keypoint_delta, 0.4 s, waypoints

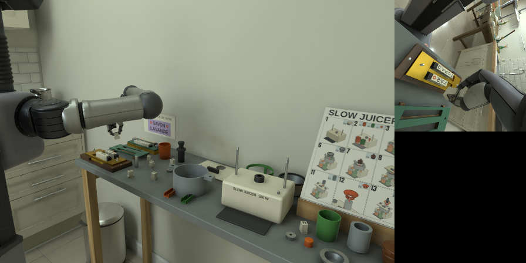R -356 359 1188, -1 92 38, -91 15 -38, 6, tips 13 26 104, 13 52 105, 6 37 53, -8 36 47. Base. Camera 1331, 1 28 96, 100 -2 0

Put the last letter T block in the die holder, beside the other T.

R425558497451499500473499489t501513495i502487495m500499501r500500500 B500500500
